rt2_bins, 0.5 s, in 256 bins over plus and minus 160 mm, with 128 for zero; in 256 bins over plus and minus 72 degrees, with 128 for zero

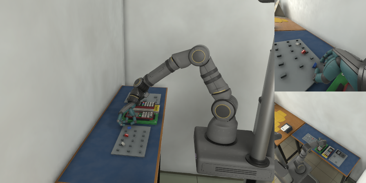R 491 90 12, -27 48 -83, 88 48 0, 14, tips 14 21 90, 14 58 92, 5 37 62. Base. Camera 277 1026 538, 17 -92 -35, -98 -18 0

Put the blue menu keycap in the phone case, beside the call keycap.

0 128 129 127 128 128 128 210 128 128 128 128 128 128 128 128 128 128 128 128
